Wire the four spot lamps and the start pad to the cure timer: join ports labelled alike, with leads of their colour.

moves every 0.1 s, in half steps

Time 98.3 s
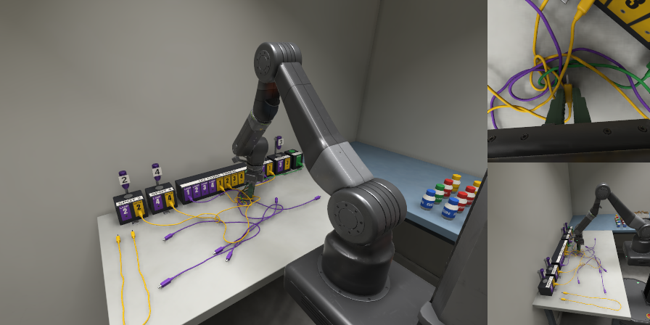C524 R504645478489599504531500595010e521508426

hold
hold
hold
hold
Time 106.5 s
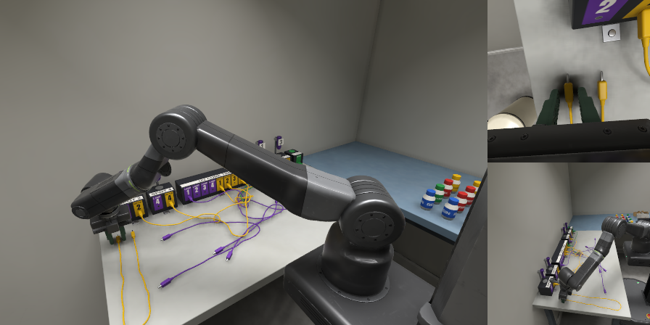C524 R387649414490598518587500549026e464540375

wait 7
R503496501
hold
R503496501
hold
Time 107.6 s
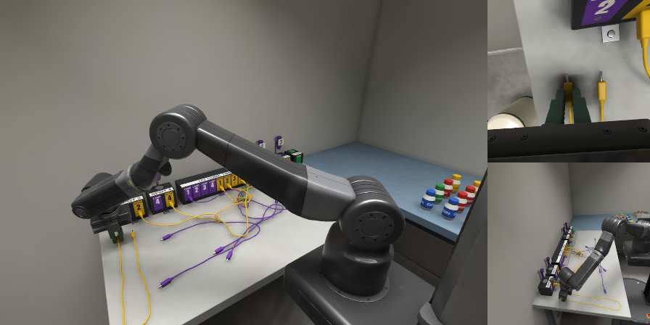C524 R387649415490598518587500549010e464540375

hold
R508476503
R514450509
R523426515
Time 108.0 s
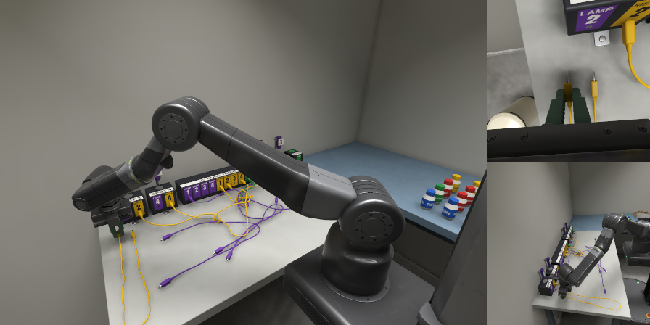C524 R389642416490598518587500549010e466536376

R531416518
R537418524
R544428530
R553444535
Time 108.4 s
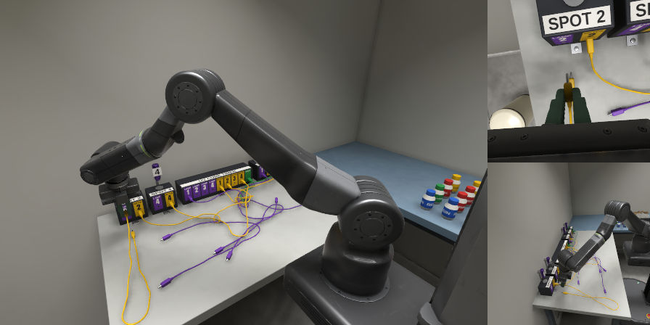C524 R397625422490598518587500549010e474522378

R561458540
R571474547499498498500
R582484554
R590492559
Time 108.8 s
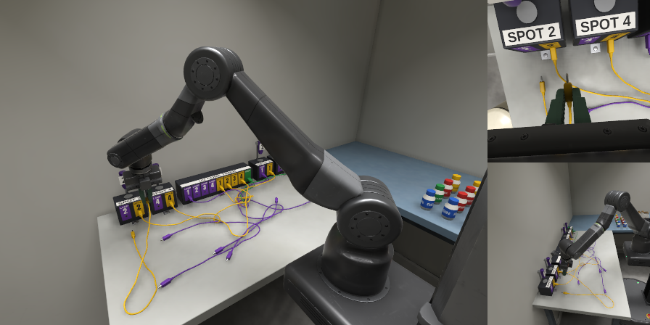C524 R413620433490598517587500549010e484511383

R595494561
R597498565500498500500
R597498565
R599498564
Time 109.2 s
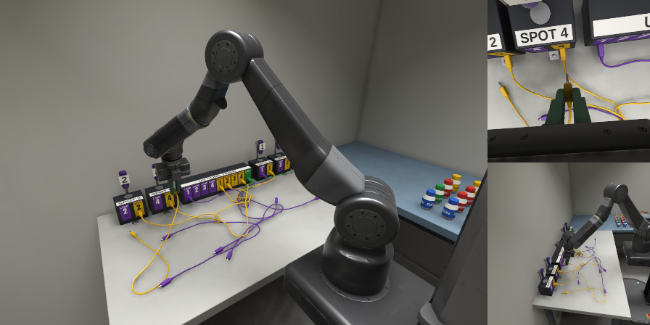C524 R434620447490598517586500550010e494504391

R599498564502498499500
R598498567
R597498565500498500500
R599498564
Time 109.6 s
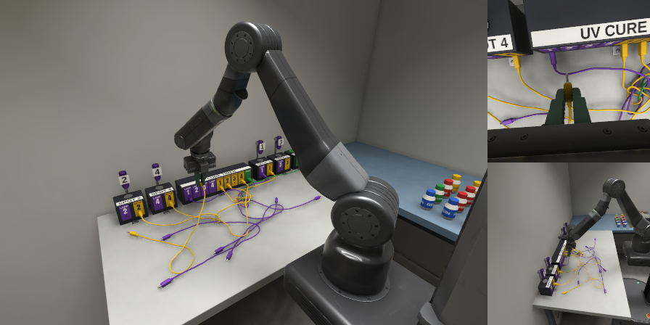C524 R456620462489598517586501552010e504500399

R599498564
R597498565
R594498564502498499500
R588504558
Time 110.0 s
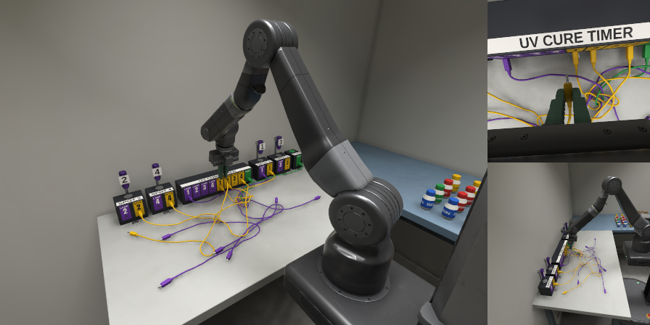C524 R477620476489598517585500553010e514498408

R576514551
R562530546
R549544541
R536562535
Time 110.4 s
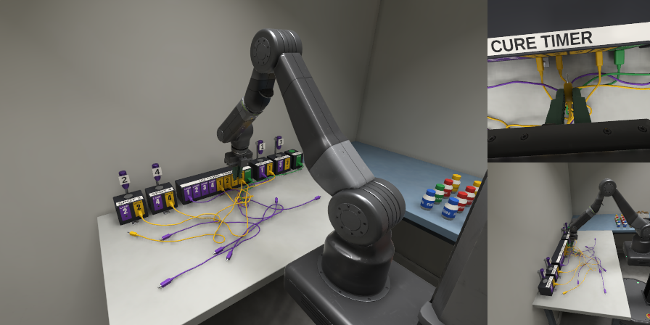C524 R490628487489598517585500553010e519501417

R523572532
R513564523
R507546512500498500500
R504524505
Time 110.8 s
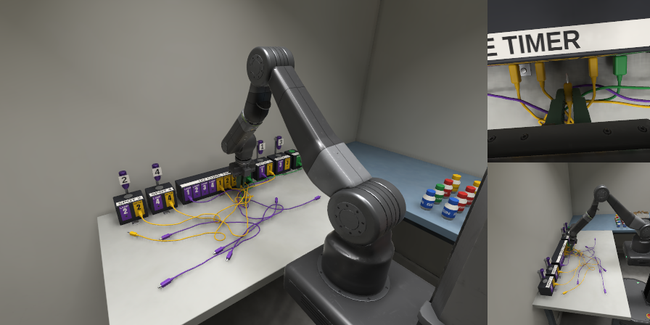C524 R492641491489598517585500553010e516511426

hold
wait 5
R499498498
hold
R501500497
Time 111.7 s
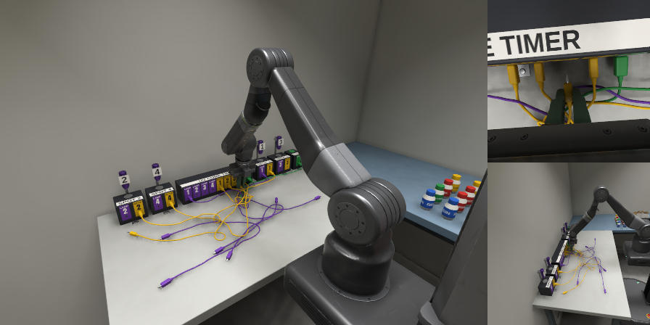C524 R492642491489598517585500553010e516511426

hold
R501498497
R500498500
R495498509
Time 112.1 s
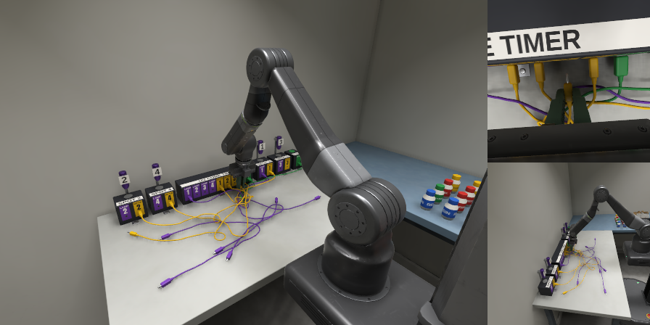C524 R492642491489598517585500553010e516511426

R490500517
R488500518
R488498520
R488498520
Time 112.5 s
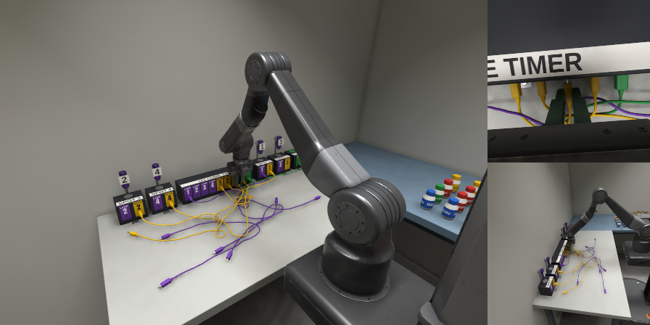C524 R489642496490598516585500553010e515514428

R488498520
R488498520
R488498520
R488498520
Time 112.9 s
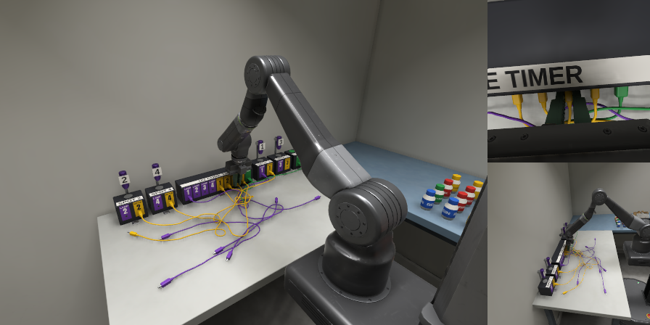C524 R488642498490598515585500553010e514516430

hold
hold
R497498503
R503498497
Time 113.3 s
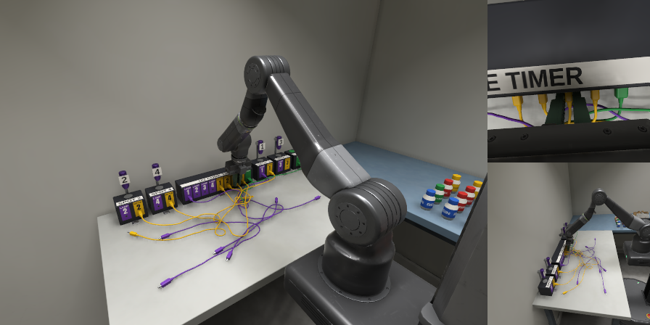C524 R488642498490598516585500553010e514516430

R504498494
hold
hold
R502498495500500500516
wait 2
